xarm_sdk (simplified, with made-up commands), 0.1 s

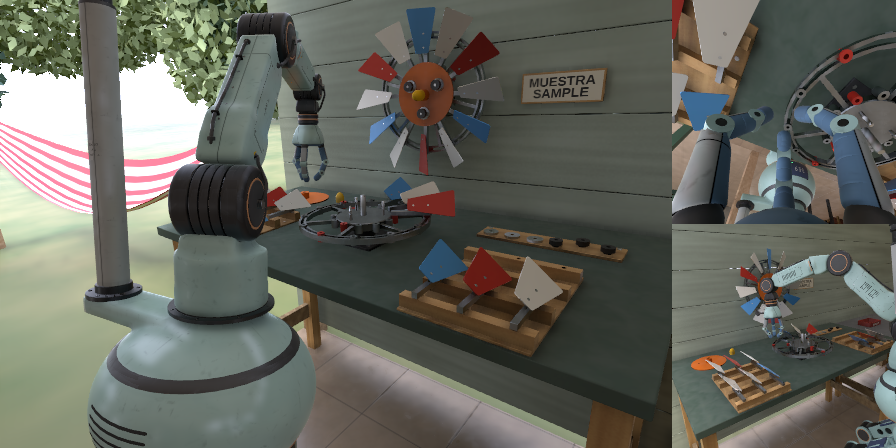R 517 202 158, -10 2 -99, -22 -98 0, 29, tips 0 -23 146, 20 11 147, -19 11 147. Base. Camera -488 -470 390, 82 48 -31, 49 -87 -6
arm.set_servo_cartesian([517.0, 202.3, 157.8, -179.8, 5.7, -12.8])
arm.set_gripper_position(171)
arm.move_thumb(0.0, -22.6, 146.2)
arm.move_index(19.5, 11.0, 146.5)
arm.move_middle(-18.8, 10.9, 146.6)
base.move(0.0, 0.0, 0.0)

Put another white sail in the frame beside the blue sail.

arm.set_servo_cartesian([502.3, 265.8, 157.8, -179.4, 6.6, -12.7])
arm.set_gripper_position(170)
arm.move_thumb(0.0, -21.9, 147.1)
arm.move_index(19.7, 11.0, 146.5)
arm.move_middle(-19.2, 11.0, 146.7)
